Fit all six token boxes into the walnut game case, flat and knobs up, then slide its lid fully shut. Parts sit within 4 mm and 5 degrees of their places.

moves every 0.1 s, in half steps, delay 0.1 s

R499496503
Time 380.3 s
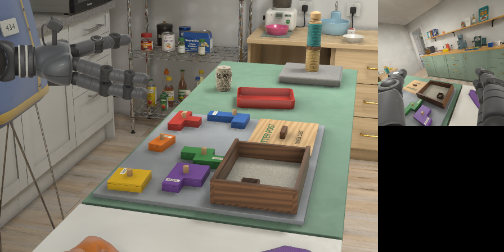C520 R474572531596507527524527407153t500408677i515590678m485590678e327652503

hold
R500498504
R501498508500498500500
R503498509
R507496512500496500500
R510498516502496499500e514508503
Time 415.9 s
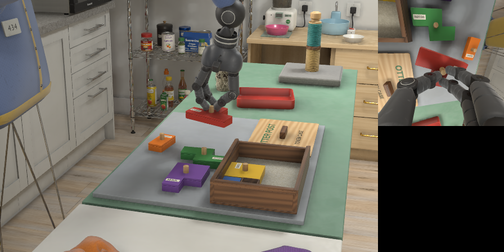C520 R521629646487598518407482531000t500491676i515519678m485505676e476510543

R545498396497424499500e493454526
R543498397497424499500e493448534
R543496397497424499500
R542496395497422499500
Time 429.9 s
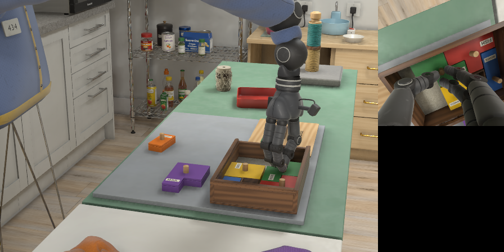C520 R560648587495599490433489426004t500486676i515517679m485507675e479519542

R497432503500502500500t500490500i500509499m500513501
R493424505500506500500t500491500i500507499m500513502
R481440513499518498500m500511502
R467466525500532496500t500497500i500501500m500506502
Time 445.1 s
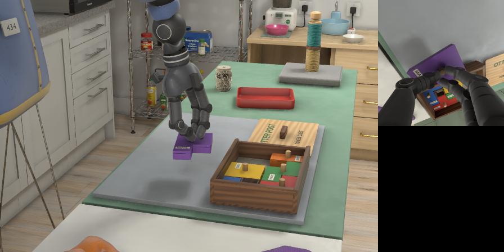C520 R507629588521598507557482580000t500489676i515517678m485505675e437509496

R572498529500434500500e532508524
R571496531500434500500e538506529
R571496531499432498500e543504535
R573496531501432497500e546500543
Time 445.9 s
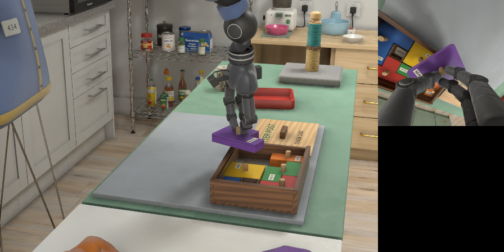C520 R539629601505598520465483592000t500489676i515517678m485505675e455508513

R554498525499450498500e547494564
R537502518501464497500e532494548
R519508510499480498500e520504527
R506508504499492498500e512510510
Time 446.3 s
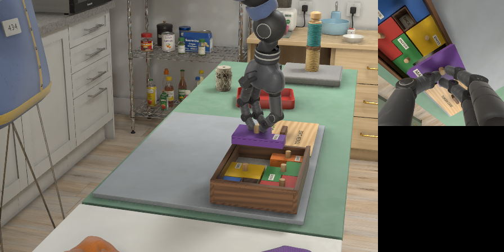C520 R549630605498598522437482576000t500489676i515517678m485505675e465506526

hold
hold
hold
R499500503499502498500
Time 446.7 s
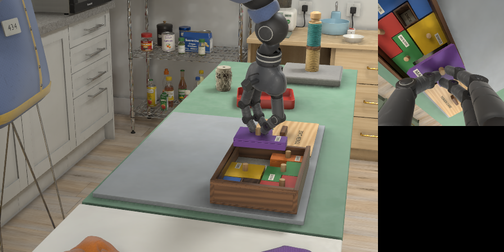C520 R550631605499598521436483574000t500489676i515517678m485505675e466506527

R498504501
R498512501501502497500
R498516501
R499522503500500500500
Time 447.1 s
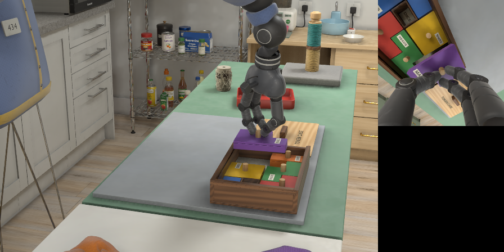C520 R550634605500598522436483575000t500489676i515517678m485505675e466508526

R499526503
R498524505
R496516506
R496506506
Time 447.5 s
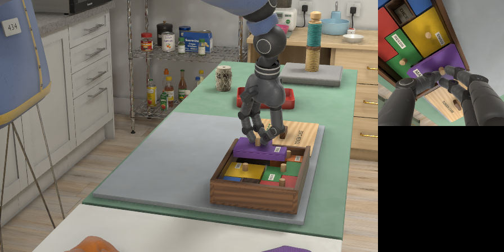C520 R550639605500598521436483575000t500489676i515517678m485505675e467511526

hold
hold
R499500503498500501500
R497502503498502501500
R498504505499502503500
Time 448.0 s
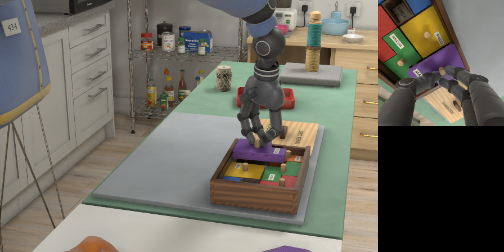C520 R549640605500598521436484575000t500489676i515517678m485505675e468512527

R499504503
R499508503
R497512503
R497518503
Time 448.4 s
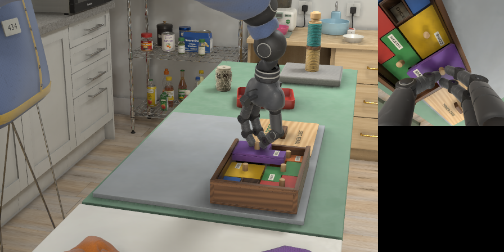C520 R549641606499598521437483576000t500489676i515517678m485505675e469513527

R499520503e508514505
R498518501499498498500
R499512503
R499506503
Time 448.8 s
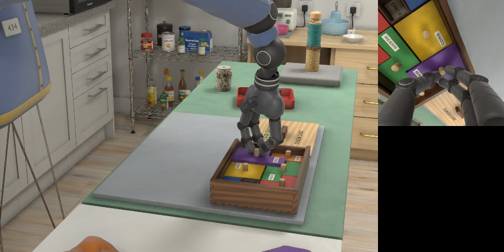C520 R549646606499598521437483575000t500489676i515517678m485505675e470515528

R499502503
hold
R499498503
hold
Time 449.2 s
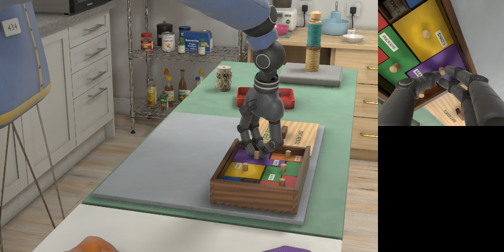C520 R549648606499598521436484575000t500489676i515517678m485505675e470516528

hold
R497498503500494500500t500504498i500494498
R497498503500490500500t500501499i500498499
R499496503t500499500i500501500m500501500
R498490501t500498500i500502500m500503500
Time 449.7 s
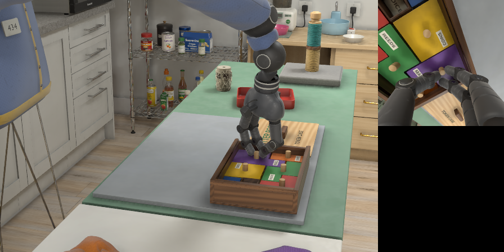C520 R549648606498598521433483573000t500488676i515517678m485505675e470516528

R498470501t500497500i500503500m500504500
R499448503t500496500i500504500m500505500
R500430506498498501500t500487501i500511500m500516502e491460512
R504424516498494501500t500486501i500511500m500518502
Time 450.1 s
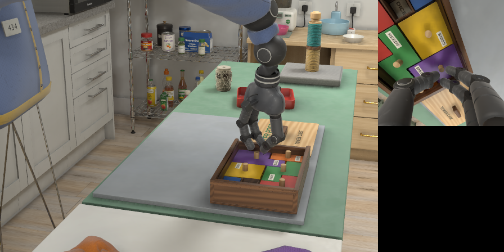C520 R549643606498598521433484572007t500485676i515520678m485509675e469513528

R518444542495488498500t500488500i500506500m500515502
R530472570492480496500t500494500m500509501
R543492599490472497500e559488619
R552496617488468496500e567504637
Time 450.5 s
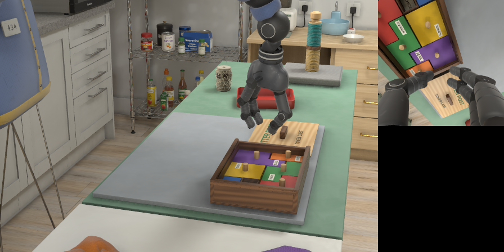C520 R553632614498598518427487567035t500471677i515529678m485526678e472505538

R555496627487464494500e572544633
R553498626488464496500e568568626
R550502618489466498500e558564634
R546502609489468498500e545548641
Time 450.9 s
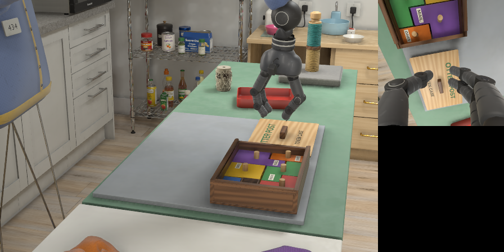C520 R564631638497600509412493547036t500470677i515529678m485528678e485511565

R535522589490474497500e534546622
R525546568495482498500e524544594
R512560534497492497500e517546553
R506552511
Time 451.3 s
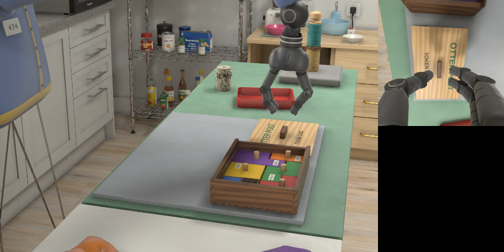C520 R572637657496600502405495530036t500470677i515529678m485528678e492520590

R499534498499500498500
R497512499
hold
hold
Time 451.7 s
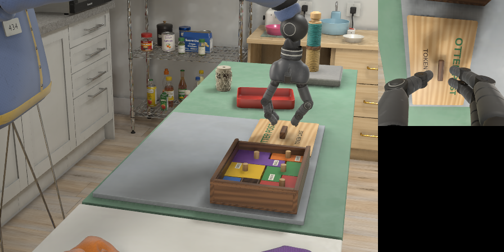C520 R573644658496600501404496529036t500470677i515529678m485528678e494525592

hold
hold
R500498500
R499498498
hold
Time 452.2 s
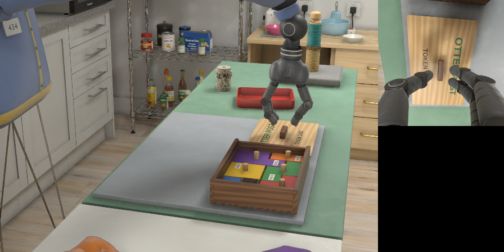C520 R573644658497600501404497529036t500470677i515529678m485528678e494525592

hold
hold
R500514511t500505500i500494500m500495500
R502530516
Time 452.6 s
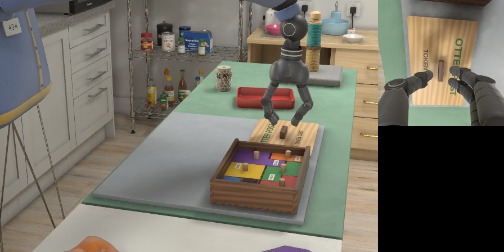C520 R573645658497600501404497529036t500470677i515529678m485528678e494525592

R501540515t500505500i500494500
R500532506499500498500t500505500i500494500m500495500
R497518503t500505500i500494500m500496500
Rt500505500i500494500m500496500
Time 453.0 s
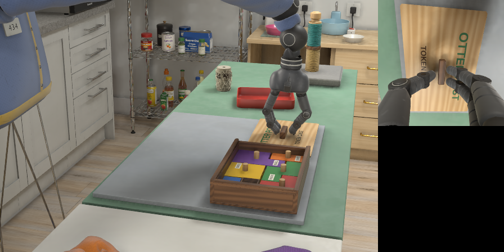C520 R574652660497600501404497529022t500477677i515521678m485522678e495530594

Rt500505500i500494500m500495500
Rt500505500i500494499
Rt500501500i500499499m500495500
Rm500495500
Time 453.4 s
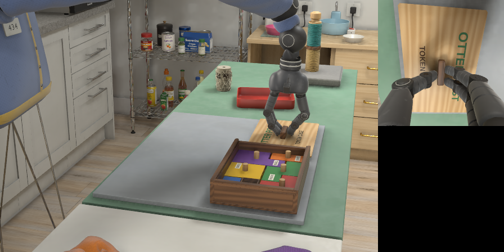C520 R574652660497600501404497529013t500481677i515517679m485517678e495530594

Rt500505498i500495498m500498499
Rt500510496i500491497m500495497
Rt500514495i500489497m500493497
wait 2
Rm500492497
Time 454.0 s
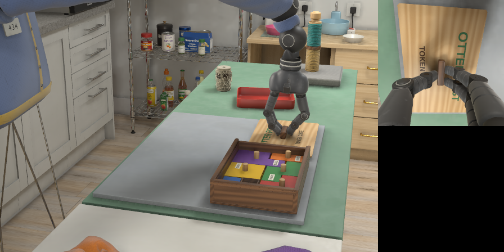C520 R574653660497600501404497529011t500482677i515516678m485516678e495530594

hold
R499496503
R499482503
R498466501
R497450499
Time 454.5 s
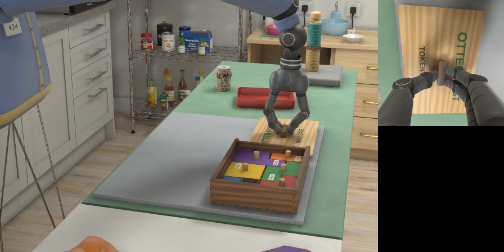C520 R574651660497600501404497529011t500483677i515516679m485517678e495530594

R495444498
R489448483
R482464468501500502500
R479480461
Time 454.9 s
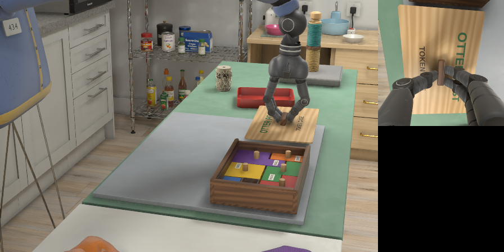C520 R573641658498600501404498529011t500483677i515516679m485517678e493523591

R479492467
R486498480
hold
hold
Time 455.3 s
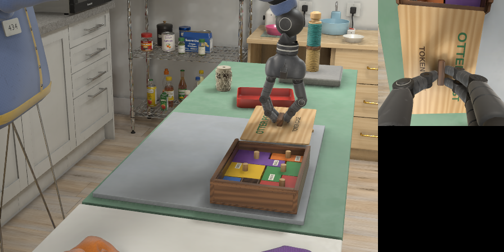C520 R569640652497600501404497529011t500483677i515516679m485517678e492521583

hold
R499496503499502503500
R500498504498502505500
R497498499500502504500
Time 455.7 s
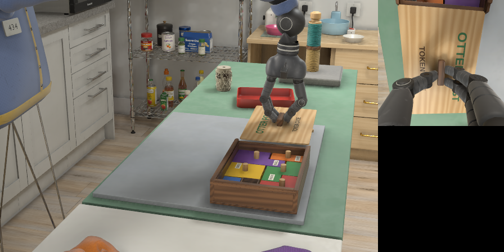C520 R570640652496600501405496529011t500483677i515516679m485517678e492521583

R495500491
R494500485e498500490
R495502491
R497504497
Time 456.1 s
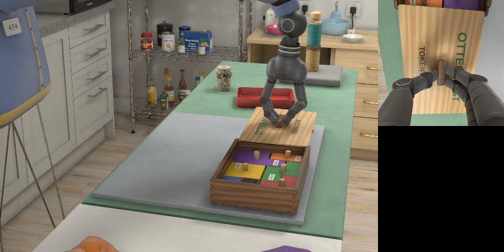C520 R569640650494600501405494530011t500483677i515516679m485517678e492521583

R497506499
R496504495
R495498491
R493496486
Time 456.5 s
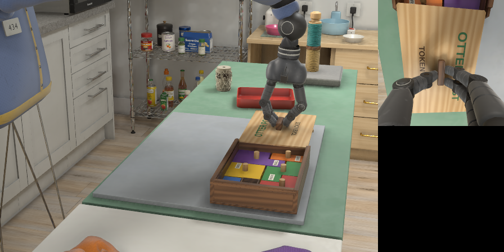C520 R569642649494600501405494530011t500483677i515516679m485517678e492521582

R493496481
R492496477
R492496477
R493496488498500501500
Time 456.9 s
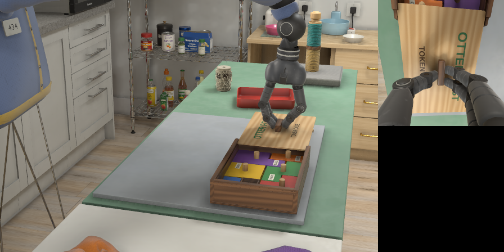C520 R567642644494600501405494530011t500483677i515516679m485517678e491521578

hold
hold
hold
hold
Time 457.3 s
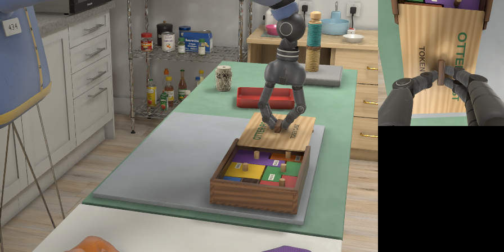C520 R567642643494600500405494530011t500483677i515516679m485517678e491520577

hold
R492498484
R488498466
R484496451
R480496441498500501500
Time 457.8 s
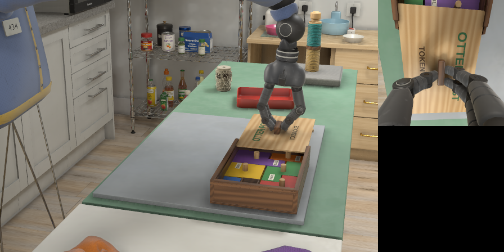C520 R566642639494600500405494530011t500483677i515516679m485517678e490520573

R477496432
R475496422e480492439
R473496414e474490431
R473496414e473492431
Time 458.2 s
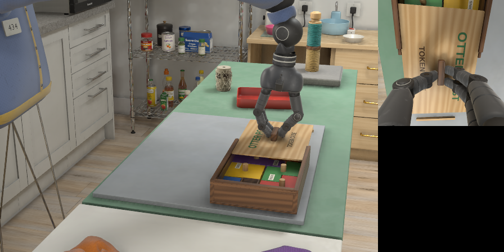C520 R562642625494600499405494530011t500483677i515516679m485517678e486518561

R473496416
R474496418
R474496418
R475496420
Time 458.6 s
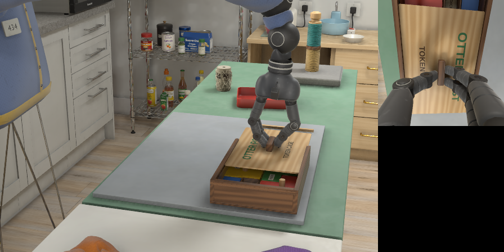C520 R556642607494600500405494530011t500483677i515516679m485517678e480516546

R478496429
R482496445e478496463
R486496461
R490496472
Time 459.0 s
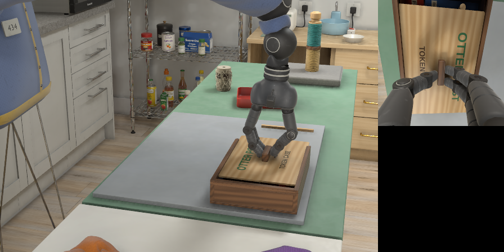C520 R552642591494600500405494530011t500483677i515516679m485517678e473515534

R492496479
R494496485
R494496489
R495496491
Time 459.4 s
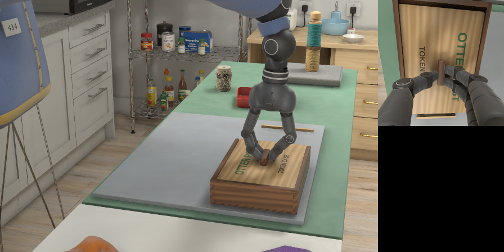C520 R550642586494600500405494530011t500483677i515516679m485517678e471514530

hold
R497496497
hold
hold
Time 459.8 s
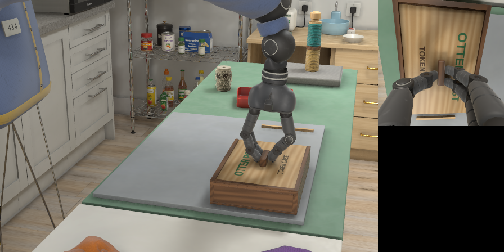C520 R550641585494600500405494530011t500483677i515516679m485517678e470514529

hold
hold
Rt500508497i500492497m500493498
R499494503t500503499i500497499m500498499
R499492503t500499500i500501500m500501500
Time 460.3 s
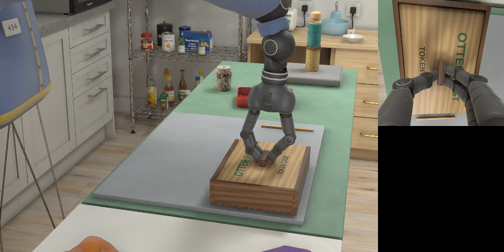C520 R550641585494600500405494530011t500483677i515516679m485517678e470514529

R499488503t500498500i500502500m500502500
R499472503t500497500i500503500m500503500
R499454503499500498500t500496500i500504500m500504500
R493438505500500496500t500489500i500512500m500512500
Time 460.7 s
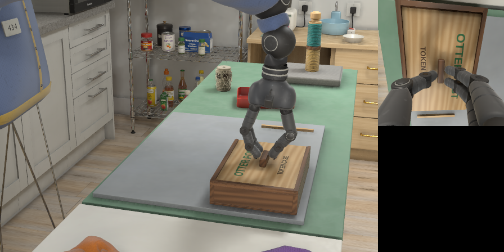C520 R550638585494600499405494530017t500480677i515519679m485519678e470513529

R482432504499500492500t500487499i500514499m500513500e472462482
R461424504497500480500e445452454
R441420507497500469500t500494500e423454428
R430420507500500464500t500498500e413464419
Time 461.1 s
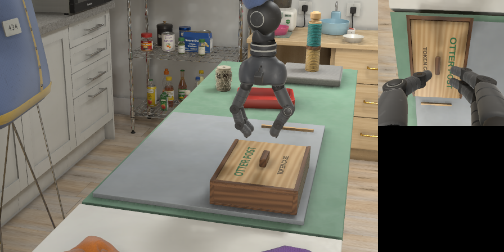C520 R545624585505600498405505530043t500467676i515532678m485532678e462504524

R434426507500500464500e417468430
R449446506499500473500
R467462508498500482500
R485482506499500492500
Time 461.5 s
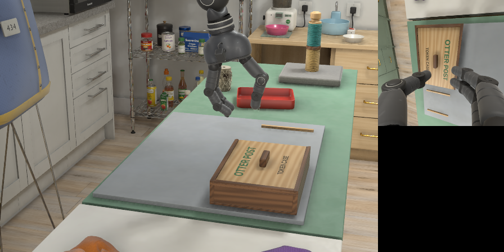C520 R533610586528596497409528530045t500466676i515533678m485533678e445496510

hold
R496498501
hold
hold
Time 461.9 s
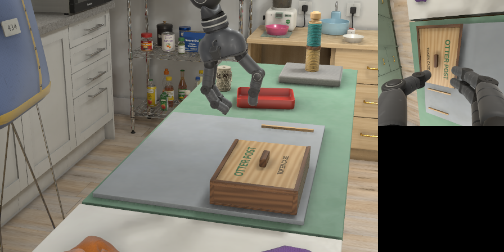C520 R532609586530595497409530530045t500466676i515533678m485533678e443495508

hold
R499496503
R500496504
hold
hold
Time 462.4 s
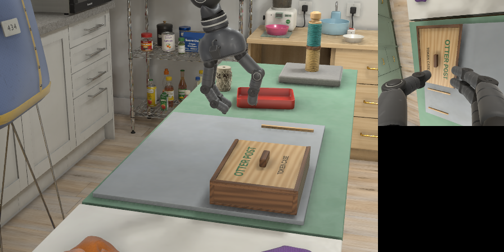C520 R532609586530595497409529530045t500466676i515533678m485533678e443495508

hold
hold
hold
hold
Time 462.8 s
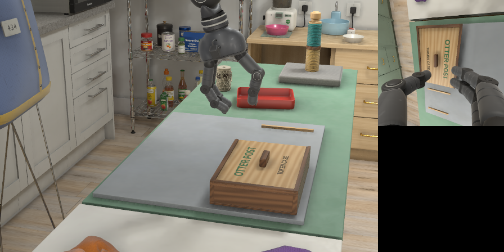C520 R532609587530595497409529530045t500466676i515533678m485533678e443495508

hold
hold
hold
hold
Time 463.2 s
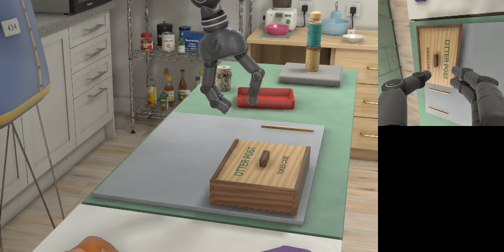C520 R532609587530595497409529530045t500466676i515533678m485533678e443495508

done
